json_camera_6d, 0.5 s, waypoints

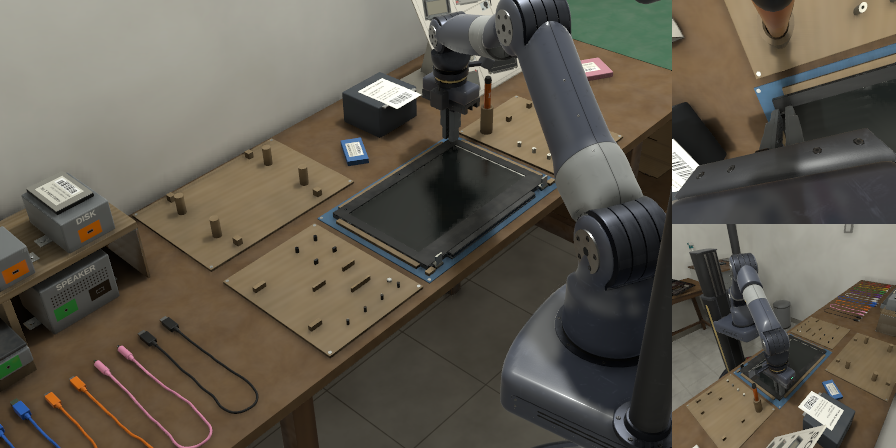R 234 -185 1835, 7 79 60, 69 39 -60, 8. Camera 1816, -7 -79 -60
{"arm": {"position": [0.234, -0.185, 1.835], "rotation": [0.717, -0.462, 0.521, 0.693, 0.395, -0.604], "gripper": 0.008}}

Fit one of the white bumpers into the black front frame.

{"arm": {"position": [0.233, -0.173, 1.841], "rotation": [0.717, -0.463, 0.520, 0.693, 0.395, -0.603], "gripper": 0.006}}
